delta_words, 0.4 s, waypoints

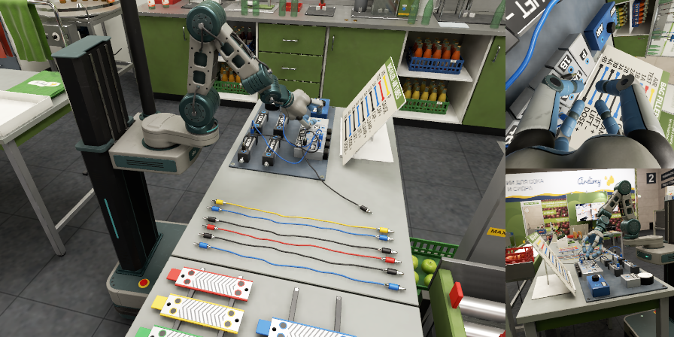R 217 611 1188, 64 59 49, 76 -57 -31, 35, tips 0 -27 158, 27 0 157, 0 27 157, -27 0 157. Base. Camera 1584, 0 59 81, 100 1 0

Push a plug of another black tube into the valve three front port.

R left 6 down 32 away 20 tipaway 1 ccw 2 tipright 1 open 1t500500499i500500500m500500500r500500500 B500500500
